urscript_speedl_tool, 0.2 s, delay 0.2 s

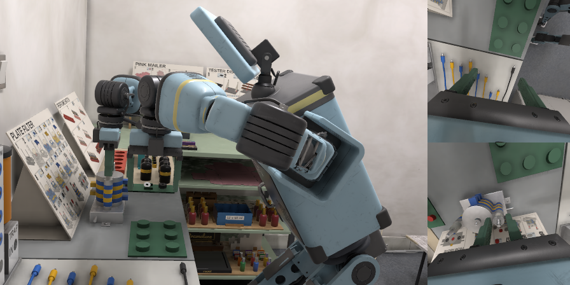R -258 336 1148, 0 100 0, 15 0 -99, 31. L -110 298 927, 0 100 0, 99 0 14, 88. Base. Camera 484, 2 20 98, 100 -9 0

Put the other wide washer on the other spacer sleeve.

speedl(in_tool([0.000, -0.004, -0.071, 0.00, 0.00, 0.00]), a=5) # right
rq_move(183) # right
speedl(in_tool([0.000, 0.000, 0.000, 0.00, 0.00, 0.00]), a=5) # left
rq_move(50) # left
set_base([0.000, 0.000, 0.00])
